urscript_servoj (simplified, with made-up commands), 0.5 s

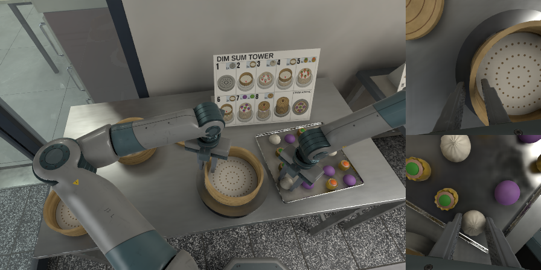R joints 113 16 -122 123 -84 57 -29, 454 -44 20, 0 0 -100, -79 -62 0, 42. L joints 98 53 -92 127 96 -91 58, 478 247 100, 0 0 -100, -28 -96 0, 30. Torso joints 579. Base. Camera 122 256 802, 57 1 -82, 0 -100 -1
right: servoj([1.9641, 0.2787, -2.1350, 2.1499, -1.4688, 1.0013, -0.5048])
right: rq_move(171)
left: servoj([1.7175, 0.9205, -1.6130, 2.2212, 1.6821, -1.5798, 1.0154])
left: rq_move(194)
set_torso([0.579])
set_base([0.000, 0.000, 0.0000])

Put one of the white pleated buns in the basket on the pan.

right: servoj([2.0558, 0.3145, -2.0528, 2.1556, -1.3297, 1.0719, -0.5746])
right: rq_move(179)
left: servoj([1.7997, 0.9346, -1.5573, 2.1719, 1.7905, -1.6582, 0.9593])
set_base([0.000, 0.000, 0.0001])
